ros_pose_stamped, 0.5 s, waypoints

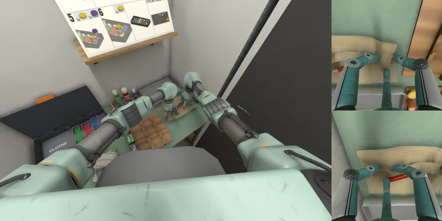R 625 -208 843, 0 0 -100, 3 100 0, 39, tips 0 -29 146, 24 13 147, -23 13 146. L 547 -65 843, 0 0 -100, -85 52 0, 39, tips 0 27 146, 26 -15 146, -23 -13 146. Base. Head -5 55. Camera 100 -8 1532, 57 -5 -82, -9 -100 0
right_pose: {position: {x: 0.6251, y: -0.2083, z: 0.8430}, orientation: {x: -0.013, y: -1.000, z: -0.001, w: 0.001}}
right_gripper: {position: 0.0389}
right_thumb: {thumb_x: 0.0000, thumb_y: -0.0289, thumb_z: 0.1464}
right_index: {index_x: 0.0239, index_y: 0.0132, index_z: 0.1468}
right_middle: {middle_x: -0.0229, middle_y: 0.0130, middle_z: 0.1464}
left_pose: {position: {x: 0.5472, y: -0.0645, z: 0.8426}, orientation: {x: 0.489, y: -0.872, z: 0.000, w: 0.002}}
left_gripper: {position: 0.0387}
left_thumb: {thumb_x: 0.0000, thumb_y: 0.0265, thumb_z: 0.1464}
left_index: {index_x: 0.0255, index_y: -0.0146, index_z: 0.1463}
left_middle: {middle_x: -0.0228, middle_y: -0.0129, middle_z: 0.1464}
base: {forward: 0.0000, left: 0.0000, turn_left: 0.000}
head: {pan: -0.087, tilt: 0.959}

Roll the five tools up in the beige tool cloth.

right_pose: {position: {x: 0.6280, y: -0.2050, z: 0.8566}, orientation: {x: -0.013, y: -1.000, z: 0.000, w: 0.001}}
right_gripper: {position: 0.0061}
right_thumb: {thumb_x: 0.0000, thumb_y: -0.0158, thumb_z: 0.1439}
right_index: {index_x: 0.0092, index_y: 0.0057, index_z: 0.1419}
right_middle: {middle_x: -0.0100, middle_y: 0.0051, middle_z: 0.1422}
left_pose: {position: {x: 0.5484, y: -0.0596, z: 0.8573}, orientation: {x: 0.489, y: -0.872, z: 0.000, w: 0.001}}
left_gripper: {position: 0.0388}
left_thumb: {thumb_x: 0.0000, thumb_y: 0.0261, thumb_z: 0.1463}
left_index: {index_x: 0.0264, index_y: -0.0157, index_z: 0.1471}
left_middle: {middle_x: -0.0232, middle_y: -0.0128, middle_z: 0.1466}
base: {forward: -0.0001, left: 0.0001, turn_left: 0.000}
